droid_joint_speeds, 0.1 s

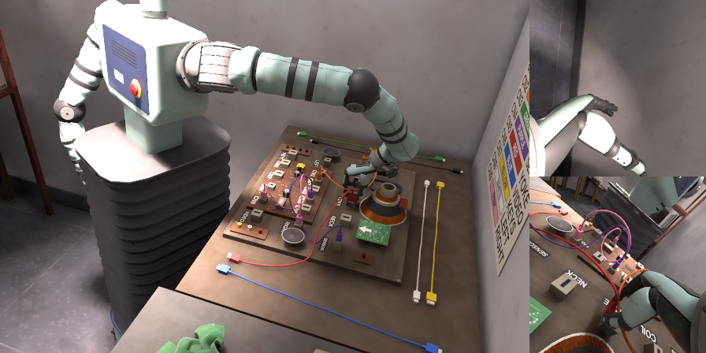R joints 72 71 -115 70 -55 84 25, 359 -422 864, -13 -5 -99, -45 89 2, 10, tips 13 21 105, 14 51 106, 6 37 55. L joints -35 15 -38 54 26 94 100, 52 303 710, 94 1 35, -27 -61 74, 81, tips 13 10 103, 18 -89 104, 3 -90 105. Torso joints 320. Base. Camera -516 -1016 1613, 55 61 -56, 76 -65 4

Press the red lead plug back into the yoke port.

[0.00, -0.07, 0.01, -0.11, 0.00, 0.07, -0.03, 1.00, 0.000, 0.000, 0.000, 0.000, 0.000, 0.000, 0.000, 0.000, 0.000, 0.00, 0.00, 0.00, 0.00, 0.00, 0.00, 0.00, 0.00, 0.000, 0.000, 0.000, 0.000, 0.000, 0.000, 0.000, 0.000, 0.000, 0.000, 0.000, 0.000, 0.00]
